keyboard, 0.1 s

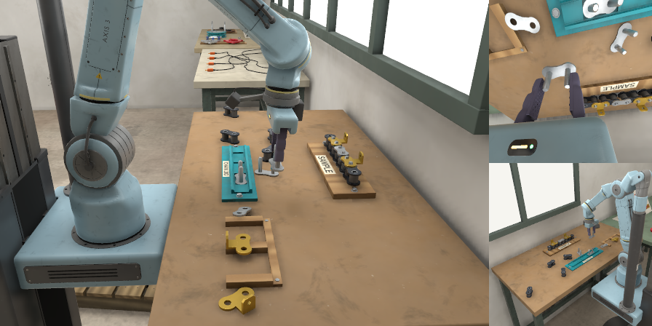R 62 308 791, -7 100 2, -7 -2 100, 40. Camera 422, 0 40 92, 100 0 0

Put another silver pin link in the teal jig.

> a11 w20 j1 x9
